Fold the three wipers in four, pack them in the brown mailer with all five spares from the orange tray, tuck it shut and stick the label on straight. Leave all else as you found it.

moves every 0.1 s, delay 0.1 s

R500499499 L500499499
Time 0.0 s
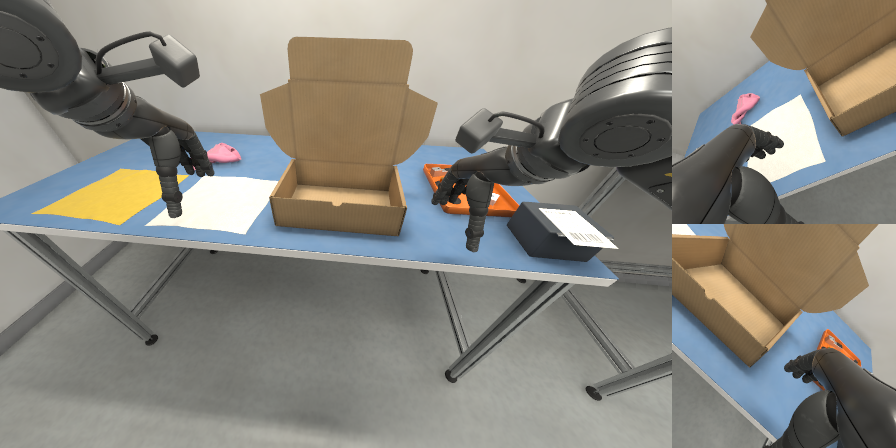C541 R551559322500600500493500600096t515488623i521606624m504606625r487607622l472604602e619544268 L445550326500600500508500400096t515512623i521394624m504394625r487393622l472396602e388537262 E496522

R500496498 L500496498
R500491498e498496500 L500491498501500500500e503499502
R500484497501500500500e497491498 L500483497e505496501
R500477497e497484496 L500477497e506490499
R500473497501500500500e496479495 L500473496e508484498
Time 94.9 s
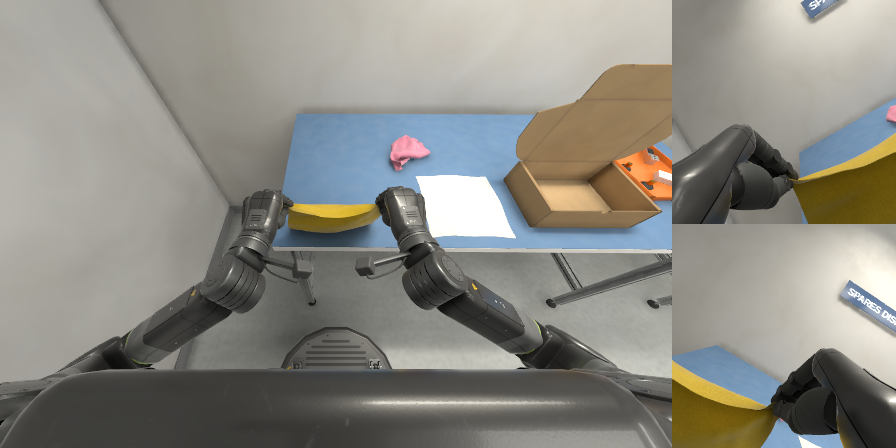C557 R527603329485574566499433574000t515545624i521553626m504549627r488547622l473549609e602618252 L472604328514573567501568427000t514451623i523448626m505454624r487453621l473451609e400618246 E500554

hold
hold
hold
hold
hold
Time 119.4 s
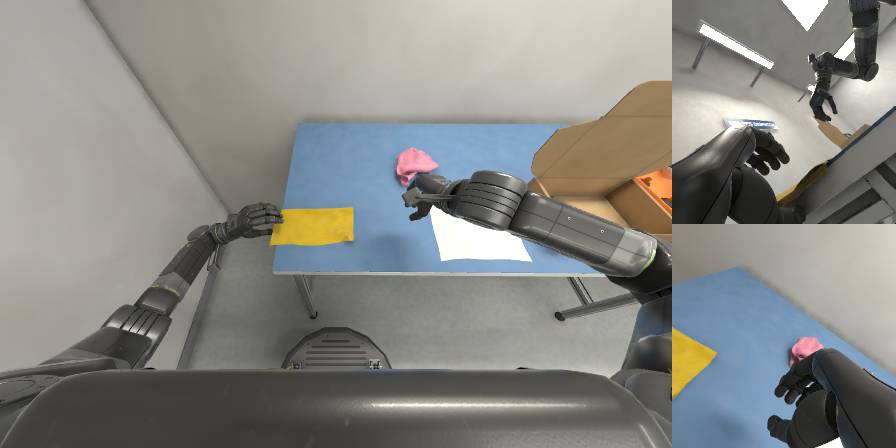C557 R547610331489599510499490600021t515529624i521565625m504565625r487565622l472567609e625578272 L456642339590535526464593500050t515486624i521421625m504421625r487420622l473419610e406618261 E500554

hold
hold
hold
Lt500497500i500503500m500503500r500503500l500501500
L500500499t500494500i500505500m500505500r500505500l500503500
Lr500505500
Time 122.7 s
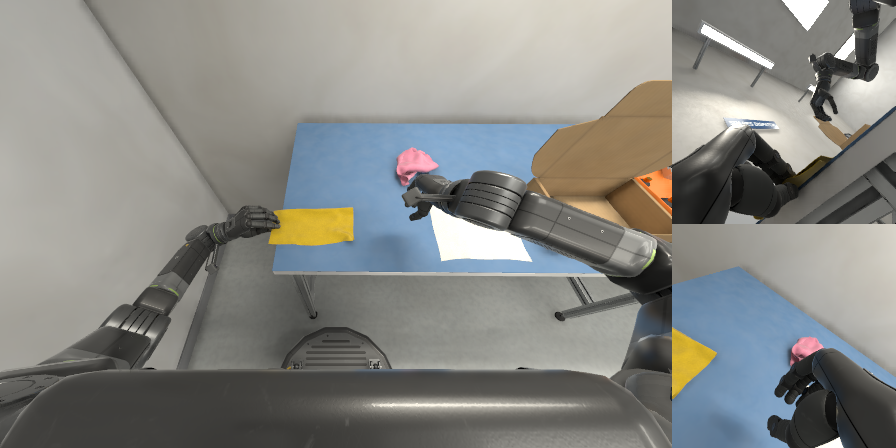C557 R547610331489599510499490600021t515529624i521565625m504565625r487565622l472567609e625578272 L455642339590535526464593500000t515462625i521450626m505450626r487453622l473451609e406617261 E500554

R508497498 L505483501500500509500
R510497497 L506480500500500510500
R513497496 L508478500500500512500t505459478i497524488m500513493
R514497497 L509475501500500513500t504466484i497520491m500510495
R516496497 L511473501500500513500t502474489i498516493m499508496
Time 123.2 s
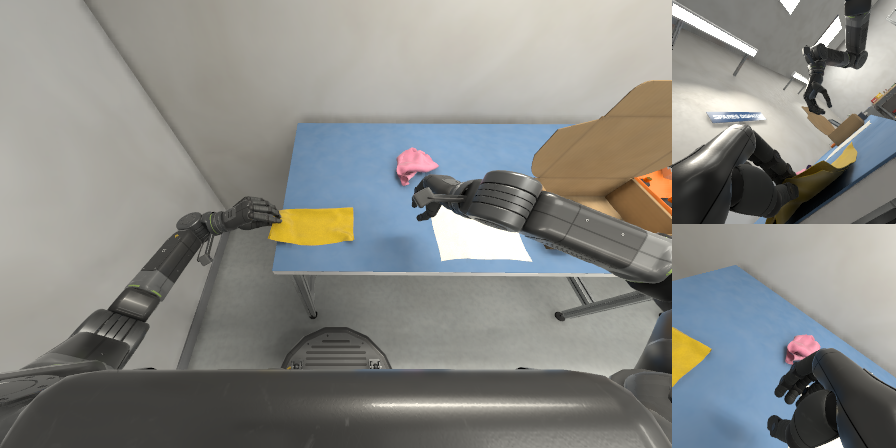C557 R551609330489599510499490600021t515529624i521565625m504565625r487565622l472567609e628575268 L458634340583550525448586499000t516462625i521449626m506450626r487453622l473451609e399614258 E500554

R517496496 L513471501500500513500t502476491i498514494
R520496495 L516469500500500513500e484484503
R522496495 L519467500501500514500
R524496494 L522467500501500514500i500514494
R525495494 L524466501500500514500t503472489i500515494m502508496
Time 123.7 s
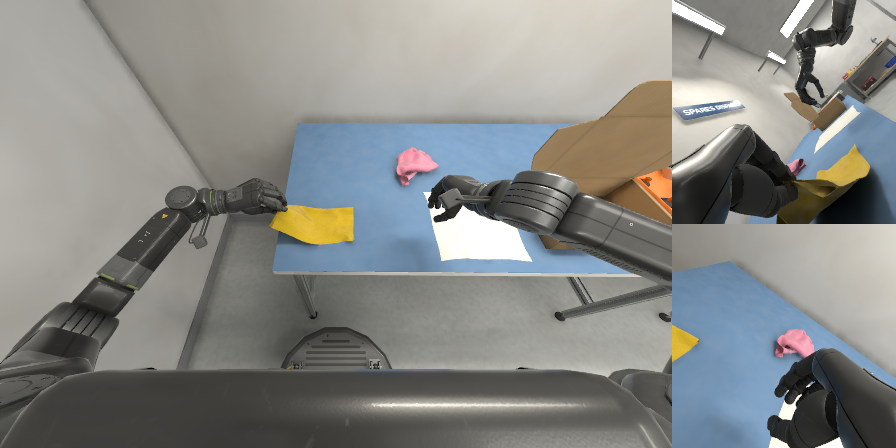C557 R561607328490599510499490600021t515529624i521565625m504565625r487565622l472567609e633569258 L465620340569568525430571499000t514464625i519450625m503451626r487453622l473451609e390606259 E500554

R526495495 L525465501500500513500t503474490i501514494
R527496495 L524465500500500513500t504470488i501516493m502509496
R528497496 L524463500500500513500t504466485i499518492m501510495
R528497496 L524462500500500512500t505462482i499521490m501511494
R528497496 L523461500500500512500t504465483i500520490
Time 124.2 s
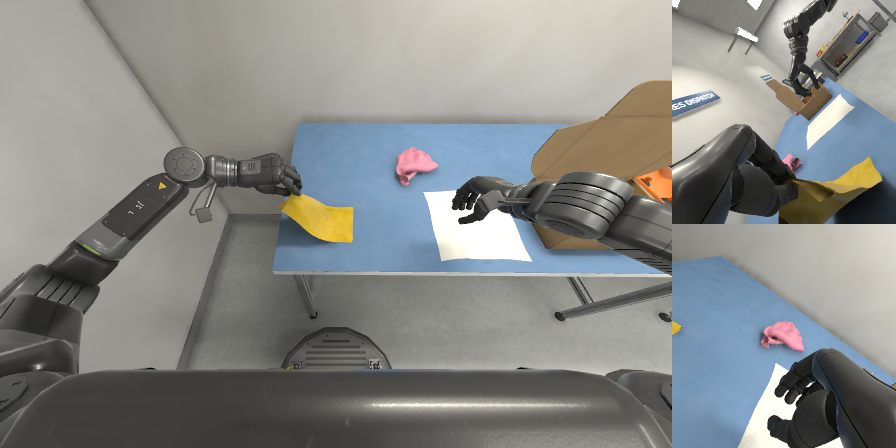C557 R574606325490599510499490600021t515529624i521565625m504565625r487565622l472567609e638557244 L477604341551582525415553499000t515463625i520449626m504451626r487453622l473451609e385593270 E500554

R528497496 L523462500500500512500t503469486i499518492m501509495
R528497497 L524464500500500510500t502475490i498514494m501507496
R528497497 L524468500500500509500i499515494
R528498496 L526473499500500507500
R528499495 L527478499500500506500
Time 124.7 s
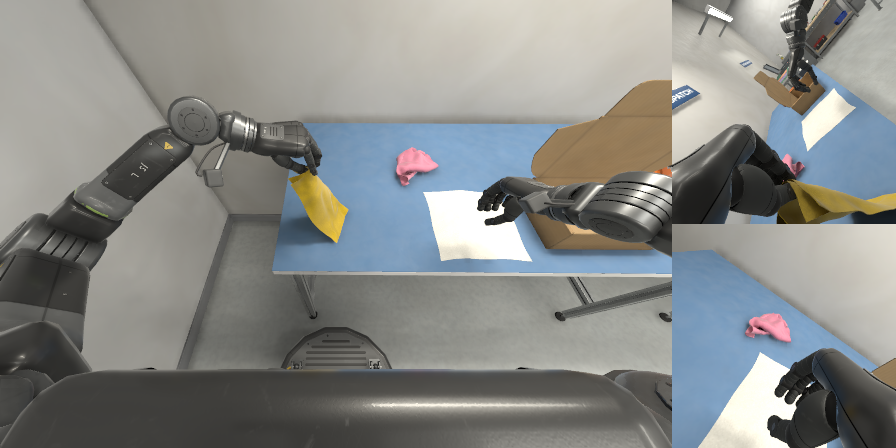C557 R588604324490599510499490599021t515529624i521565625m504565625r487565622l472567609e639546232 L488587341535590524407537499000t515463625i521449626m503451626r487453622l473451609e390580286 E500554

R528499495e497486481 L529483499500500504500
R528499495 L531485500500500503500
R527499495 L532488500500500502500
R525499495 L531491500500500502500
R522499497 L527496500
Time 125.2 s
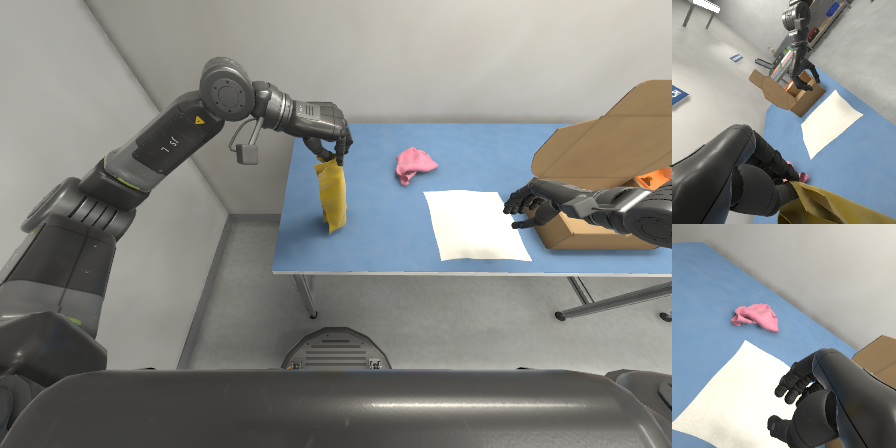C557 R602604321489599510499490599021t515529624i521565625m504565625r487565622l472567609e637538224 L503580341529593524405530499000t516463625i524451625m503451626r487453622l473451609e402574299 E500554

R519499499 L523501500
R516499499 L519506500
R512498499 L516511500
R508498500 L511510499
hold
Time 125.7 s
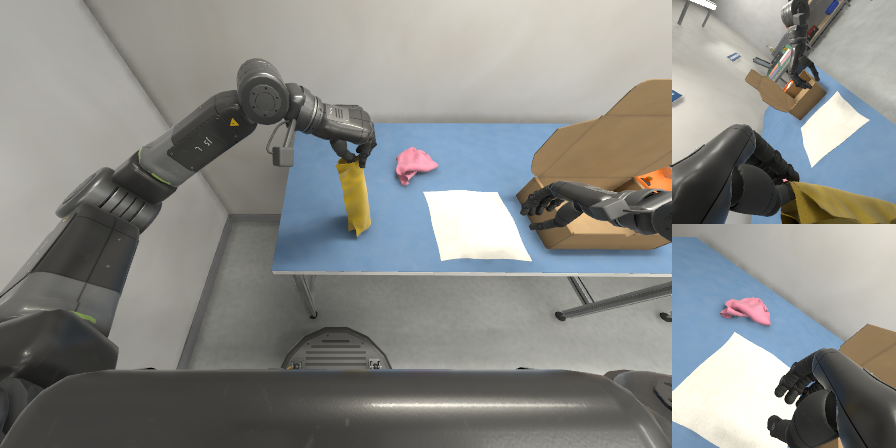C557 R611604321489599510499490600021t515529624i521565625m504565625r487565622l472567609e636534221 L514582341529593524405530499000t516463625i524451625m503451626r487453622l473451609e410574304 E500554

R500499500
L499499500
hold
hold
hold
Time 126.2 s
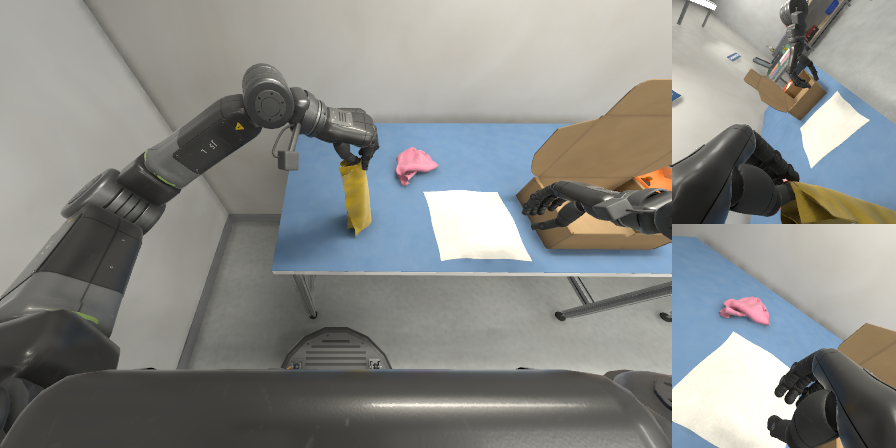C557 R611604321490599510499490600021t515529624i521565625m504565625r487565622l472567609e636534220 L515583341529593524405530499000t516463625i524451625m503451626r487453622l473451609e411574304 E500554

hold
hold
L498499500
R498499499
hold
